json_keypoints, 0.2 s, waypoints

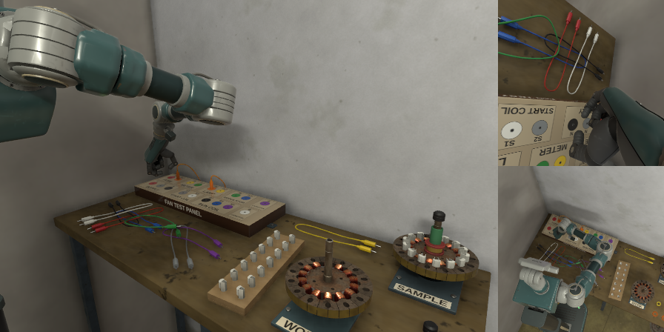R 538 82 120, 52 -4 -85, -62 67 -41, 12, tips 17 28 106, 17 66 108, 6 43 74, -10 41 66, -22 39 60. Base. Camera -244 -690 439, 84 47 -28, 48 -88 -3
{"arm": {"points": [475.5, 86.9, 222.8, 547.8, 71.1, 127.0, 528.1, 92.4, 113.9], "thumb": [16.9, 27.9, 106.4], "index": [17.4, 66.2, 107.6], "middle": [6.3, 43.2, 74.0], "ring": [-9.9, 40.5, 66.1], "little": [-21.7, 39.2, 59.6]}, "base": [0.0, 0.0, 0.000]}

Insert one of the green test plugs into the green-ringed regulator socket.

{"arm": {"points": [460.7, 74.0, 225.4, 528.2, 57.0, 126.4, 505.1, 74.5, 112.8], "thumb": [16.8, 27.0, 106.5], "index": [17.4, 66.0, 107.6], "middle": [6.3, 43.3, 74.1], "ring": [-9.9, 40.3, 65.8], "little": [-21.5, 39.3, 59.7]}, "base": [-0.1, 0.1, 0.000]}
